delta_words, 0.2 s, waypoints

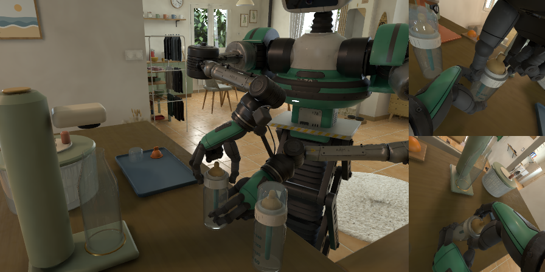R 25 302 589, -1 100 0, -100 -1 10, 55, tips 14 10 125, 25 81 125, 6 81 125, -10 43 56, -22 42 51. L 32 381 587, -76 61 22, 24 -5 97, 53, tips 17 -13 124, 24 -81 125, 7 -81 125, -10 -43 56, -22 -42 51. Base. Camera 429, 0 32 95, 100 1 0

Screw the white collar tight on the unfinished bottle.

R left 1 up 18 away 1 tipaway 0 open 19t501492500i499511500m500510500r500498503l500498504 L right 0 ccw 1 tipright 1 close 15t505465491i498518497m499517495r500500500l501500500 B500500500
